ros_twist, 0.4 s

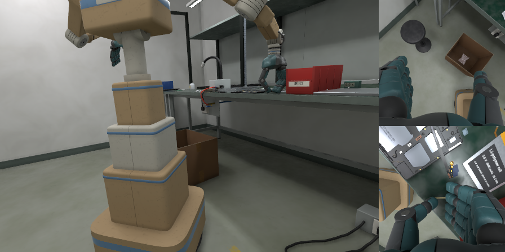R 352 -633 788, 0 2 -100, 17 -99 -2, 18, tips 0 -23 180, 43 20 183, 14 20 183, -14 20 183, -43 20 183. L 606 462 1063, 44 0 -90, -1 -100 0, 156, tips 0 97 180, 43 -93 183, 14 -93 183, -14 -93 183, -43 -93 183. Camera -862 -531 858, 93 31 -22, 30 -95 -7

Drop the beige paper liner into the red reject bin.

right_twist: {linear: {x: 0.004, y: -0.003, z: 0.000}, angular: {x: -0.02, y: 0.00, z: 0.71}}
right_gripper: {position: 0.003}
right_thumb: {thumb_x: 0.000, thumb_y: 0.000, thumb_z: 0.000}
right_index: {index_x: 0.000, index_y: 0.000, index_z: 0.000}
right_middle: {middle_x: 0.000, middle_y: 0.000, middle_z: 0.000}
right_ring: {ring_x: 0.000, ring_y: 0.000, ring_z: 0.000}
right_little: {little_x: 0.000, little_y: 0.000, little_z: 0.000}
left_twist: {linear: {x: 0.000, y: 0.000, z: 0.000}, angular: {x: 0.00, y: 0.00, z: 0.00}}
left_gripper: {position: 0.156}
left_thumb: {thumb_x: 0.000, thumb_y: 0.000, thumb_z: 0.000}
left_index: {index_x: 0.000, index_y: 0.000, index_z: 0.000}
left_middle: {middle_x: 0.000, middle_y: 0.000, middle_z: 0.000}
left_ring: {ring_x: 0.000, ring_y: 0.000, ring_z: 0.000}
left_little: {little_x: 0.000, little_y: 0.000, little_z: 0.000}
